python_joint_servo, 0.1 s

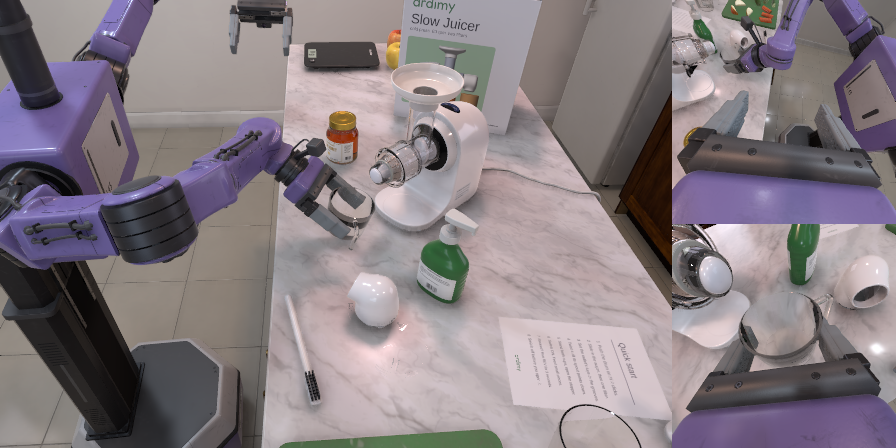R joints 118 32 64 113 21 105 74, 579 -154 1090, 73 -36 -58, -42 -91 3, 83. L joints 152 58 49 101 19 -86 140, 434 142 1298, -11 -85 -52, -99 10 4, 94. Torso joints 782. Camera 474 -838 1698, 9 73 -67, 99 -11 1
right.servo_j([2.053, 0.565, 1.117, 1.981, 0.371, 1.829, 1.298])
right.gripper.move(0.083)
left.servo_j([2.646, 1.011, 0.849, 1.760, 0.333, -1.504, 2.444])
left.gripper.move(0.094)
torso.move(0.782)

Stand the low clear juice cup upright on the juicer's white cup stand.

right.servo_j([2.016, 0.512, 1.057, 1.980, 0.179, 1.762, 1.397])
right.gripper.move(0.075)
